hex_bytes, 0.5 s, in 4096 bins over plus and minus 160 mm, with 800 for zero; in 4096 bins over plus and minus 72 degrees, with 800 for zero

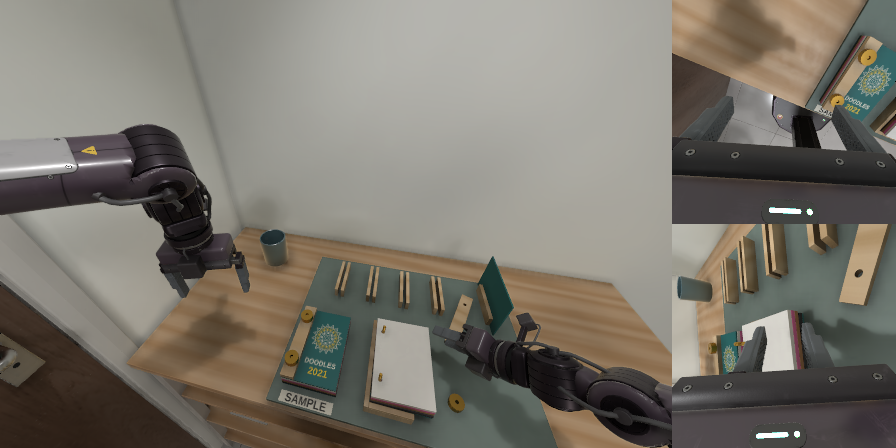R 254 550 296, -43 62 65, 70 69 -19, 39. L -244 395 315, 0 100 0, 99 0 11, 110. Base. Camera 659, 0 60 80, 100 0 0

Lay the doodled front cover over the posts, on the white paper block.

CE58EE6766196F872DA227FF7FF800800800800000800800800
